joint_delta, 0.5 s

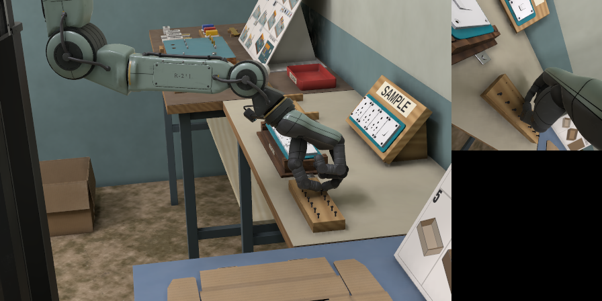R joints 4 -4 91 -13 -44 -21, 565 -76 28, 10 -43 -90, 97 24 0, 0, tips 22 47 129, 25 65 131, 8 52 88, -14 49 78. Torso joints 794. Base. Camera 528 -1388 619, -10 93 -36, 99 9 -4

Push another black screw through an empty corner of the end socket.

R437486566456433565500t500502500i500499499m500500498r500500498 B500500500
